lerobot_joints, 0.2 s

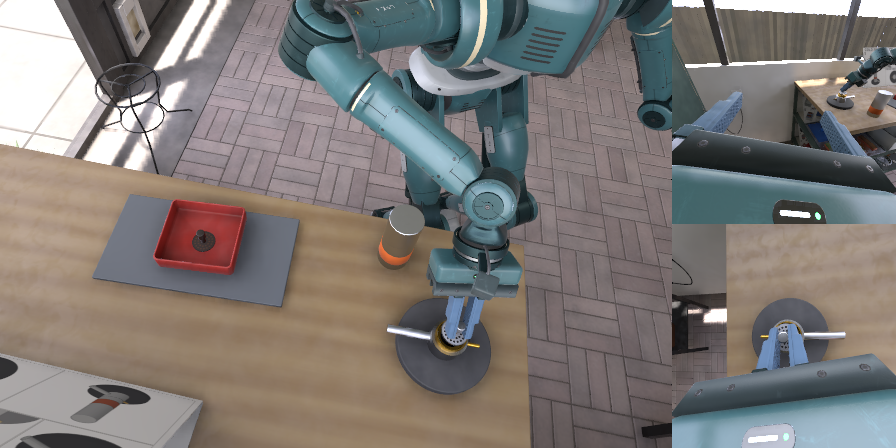R joints -47 116 42 107 -105 60 63, 528 -394 894, 50 -18 -85, -32 -95 1, 12. L joints 24 24 17 140 -109 78 -16, 423 183 1065, 72 -69 -7, -69 -69 -22, 110. Torso joints 268. Base. Camera 636 -658 1504, -46 21 -86, 32 95 6
{"right_j1.pos": -47.2, "right_j2.pos": 115.8, "right_j3.pos": 41.6, "right_j4.pos": 106.8, "right_j5.pos": -105.1, "right_j6.pos": 59.9, "right_j7.pos": 63.3, "right_grip.pos": 11, "left_j1.pos": 24.2, "left_j2.pos": 24.4, "left_j3.pos": 16.6, "left_j4.pos": 139.8, "left_j5.pos": -108.7, "left_j6.pos": 77.8, "left_j7.pos": -16.3, "left_grip.pos": 100, "t1.pos": 267.8, "forward.pos": 0.0, "left.pos": 0.0, "turn_left.pos": 0.0}

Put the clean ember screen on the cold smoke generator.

{"right_j1.pos": -48.4, "right_j2.pos": 115.9, "right_j3.pos": 41.0, "right_j4.pos": 107.0, "right_j5.pos": -106.5, "right_j6.pos": 58.6, "right_j7.pos": 64.6, "right_grip.pos": 0, "left_j1.pos": 24.2, "left_j2.pos": 24.4, "left_j3.pos": 16.7, "left_j4.pos": 139.8, "left_j5.pos": -108.6, "left_j6.pos": 77.8, "left_j7.pos": -16.3, "left_grip.pos": 100, "t1.pos": 267.8, "forward.pos": -0.1, "left.pos": 0.0, "turn_left.pos": 0.0}
